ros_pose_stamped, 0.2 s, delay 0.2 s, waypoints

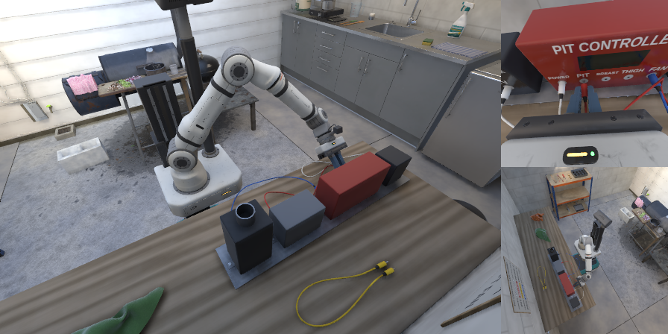R 436 501 962, 79 0 -62, 0 -100 0, 12. Base. Camera 817 -99 1596, -64 34 -69, 50 86 -4
pose: {position: {x: 0.4363, y: 0.5006, z: 0.9618}, orientation: {x: -0.899, y: 0.000, z: -0.438, w: 0.002}}
gripper: {position: 0.0116}
base: {forward: 0.0000, left: 0.0000, turn_left: 0.000}

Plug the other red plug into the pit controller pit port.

pose: {position: {x: 0.4542, y: 0.4995, z: 0.9618}, orientation: {x: -0.899, y: -0.004, z: -0.438, w: 0.003}}
gripper: {position: 0.0000}
base: {forward: 0.0007, left: 0.0000, turn_left: 0.000}
